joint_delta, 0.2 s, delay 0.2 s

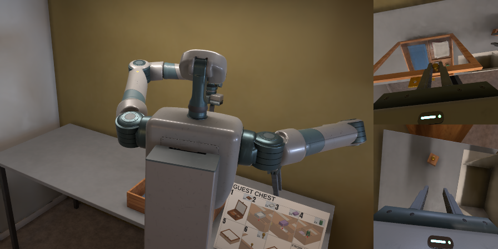R joints 93 52 -120 119 -104 79 -6, 481 -350 180, -6 -23 -97, -97 25 0, 48. L joints 105 21 -92 101 107 -92 65, 555 40 438, -4 1 -100, -24 -97 0, 22. Torso joints 844. Base. Camera -937 -180 1064, 90 19 -39, 23 -97 6

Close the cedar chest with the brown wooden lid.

R473574454425435471388500 L471543490666520529614495 T499 B500500500
